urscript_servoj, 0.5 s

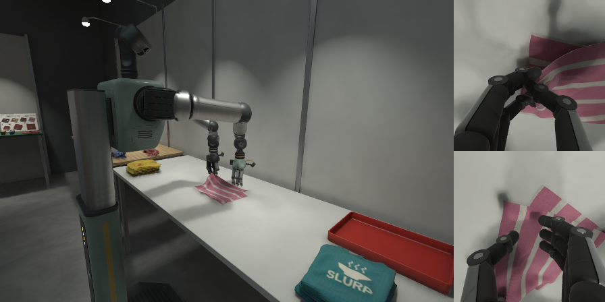R joints 86 13 -112 66 -68 6 -66, 606 -105 71, -1 0 -100, -86 -50 1, 31, tips 0 -25 145, 23 22 147, 0 23 147, -23 23 147. L joints 91 15 -120 76 -61 8 -117, 586 112 72, 0 0 -100, 0 -100 0, 0, tips 0 3 142, 23 7 141, 0 -13 149, -23 8 141. Torso joints 809. Base. Camera -274 -970 533, 65 72 -22, 74 -67 1
servoj([1.4993, 0.2346, -1.9477, 1.1479, -1.1828, 0.1024, -1.1541]) # right
rq_move(193) # right
set_thumb([0.000, -0.025, 0.145]) # right
set_index([0.023, 0.022, 0.147]) # right
set_middle([0.000, 0.023, 0.147]) # right
set_ring([-0.023, 0.023, 0.147]) # right
servoj([1.5921, 0.2696, -2.1003, 1.3256, -1.0585, 0.1413, -2.0491]) # left
rq_move(255) # left
set_thumb([0.000, 0.003, 0.142]) # left
set_index([0.023, 0.007, 0.141]) # left
set_middle([0.000, -0.013, 0.149]) # left
set_ring([-0.023, 0.008, 0.141]) # left
set_torso([0.809])
set_base([0.000, 0.000, 0.0000])

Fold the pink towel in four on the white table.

servoj([1.5272, 0.1846, -2.0326, 1.0821, -1.1272, 0.1833, -1.5036]) # right
rq_move(195) # right
set_index([0.023, 0.023, 0.147]) # right
set_middle([0.000, 0.023, 0.146]) # right
set_thumb([0.000, -0.013, 0.132]) # left
set_index([0.023, 0.007, 0.140]) # left
set_middle([0.000, 0.007, 0.140]) # left
set_ring([-0.023, 0.009, 0.141]) # left
